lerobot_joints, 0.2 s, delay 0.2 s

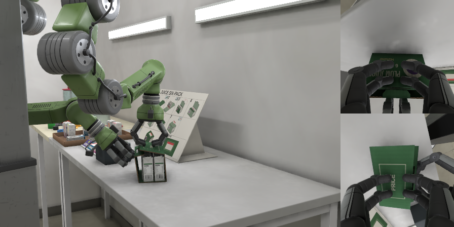R joints -21 -38 74 71 130 140 8, 371 -68 106, -6 5 -100, -77 63 8, 20, tips 18 -18 130, 18 18 131, -18 18 130, -18 -18 130. L joints -47 -42 18 117 158 58 84, 323 -29 57, 53 -44 -72, 64 77 0, 12, tips 18 14 131, 18 -14 130, -18 -15 130, -18 14 131. Torso joints 815. Base. Camera -484 -1061 387, 69 71 -13, 72 -70 -2
{"right_j1.pos": -20.7, "right_j2.pos": -37.9, "right_j3.pos": 73.9, "right_j4.pos": 70.8, "right_j5.pos": 130.3, "right_j6.pos": 140.0, "right_j7.pos": 7.6, "right_grip.pos": 15, "right_thumb_x.pos": 18.3, "right_thumb_y.pos": -17.7, "right_thumb_z.pos": 130.4, "right_index_x.pos": 18.4, "right_index_y.pos": 17.8, "right_index_z.pos": 130.7, "right_middle_x.pos": -18.4, "right_middle_y.pos": 18.5, "right_middle_z.pos": 130.5, "right_ring_x.pos": -18.4, "right_ring_y.pos": -17.8, "right_ring_z.pos": 130.3, "left_j1.pos": -46.9, "left_j2.pos": -42.0, "left_j3.pos": 18.0, "left_j4.pos": 117.0, "left_j5.pos": 158.1, "left_j6.pos": 57.7, "left_j7.pos": 84.1, "left_grip.pos": 10, "left_thumb_x.pos": 18.5, "left_thumb_y.pos": 14.2, "left_thumb_z.pos": 130.7, "left_index_x.pos": 18.4, "left_index_y.pos": -14.2, "left_index_z.pos": 130.5, "left_middle_x.pos": -18.4, "left_middle_y.pos": -14.9, "left_middle_z.pos": 130.5, "left_ring_x.pos": -18.4, "left_ring_y.pos": 14.3, "left_ring_z.pos": 130.6, "t1.pos": 814.7, "forward.pos": 0.0, "left.pos": 0.0, "turn_left.pos": 0.0}

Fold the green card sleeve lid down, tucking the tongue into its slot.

{"right_j1.pos": -22.3, "right_j2.pos": -38.2, "right_j3.pos": 72.3, "right_j4.pos": 72.5, "right_j5.pos": 130.0, "right_j6.pos": 138.0, "right_j7.pos": 10.2, "right_grip.pos": 16, "right_thumb_x.pos": 18.3, "right_thumb_y.pos": -17.1, "right_thumb_z.pos": 130.7, "right_index_x.pos": 18.4, "right_index_y.pos": 18.3, "right_index_z.pos": 131.3, "right_middle_x.pos": -18.4, "right_middle_y.pos": 17.7, "right_middle_z.pos": 130.5, "right_ring_x.pos": -18.4, "right_ring_y.pos": -18.0, "right_ring_z.pos": 130.2, "left_j1.pos": -46.5, "left_j2.pos": -41.2, "left_j3.pos": 18.3, "left_j4.pos": 116.5, "left_j5.pos": 158.2, "left_j6.pos": 58.4, "left_j7.pos": 83.4, "left_grip.pos": 10, "left_thumb_x.pos": 18.4, "left_thumb_y.pos": 14.7, "left_thumb_z.pos": 130.4, "left_index_x.pos": 18.4, "left_index_y.pos": -14.7, "left_index_z.pos": 130.3, "left_middle_x.pos": -18.4, "left_middle_y.pos": -14.3, "left_middle_z.pos": 131.0, "left_ring_x.pos": -18.4, "left_ring_y.pos": 14.1, "left_ring_z.pos": 130.8, "t1.pos": 814.6, "forward.pos": 0.0, "left.pos": -0.1, "turn_left.pos": 0.0}
